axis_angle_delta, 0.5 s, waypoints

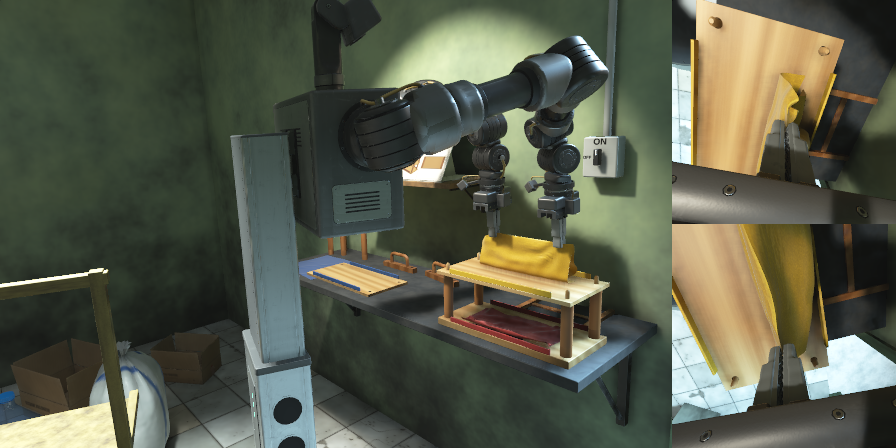R 591 -81 1063, 7 3 -100, 94 33 7, 2. L 529 92 1063, 7 2 -100, 94 34 7, 2. Base. Camera -271 -1018 1368, 29 94 -19, 95 -31 -6

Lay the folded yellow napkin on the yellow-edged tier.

right position: -4.5 -1.5 -4.5; rotation: 0.35 -0.94 0.02 9.8; gripper: 0.2
left position: -4.5 -1.7 -4.4; rotation: 0.35 -0.94 0.00 9.8; gripper: 0.4
base: 0.0 0.0 0.0
